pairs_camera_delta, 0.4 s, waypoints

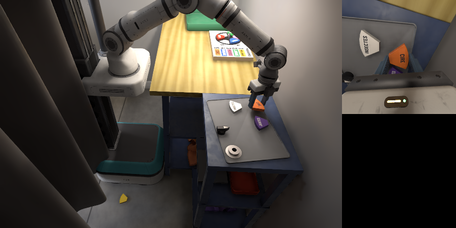R 370 -44 899, 0 70 72, 96 -20 19, 50. Base. Camera 1517, 0 -70 -72

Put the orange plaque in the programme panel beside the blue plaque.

position x=-3 y=-89 z=+2 rotation rx=+0.2 ry=+10.6 rz=+11.0 grip=-4 | base forward=+1 left=+0 turn_left=+0.0
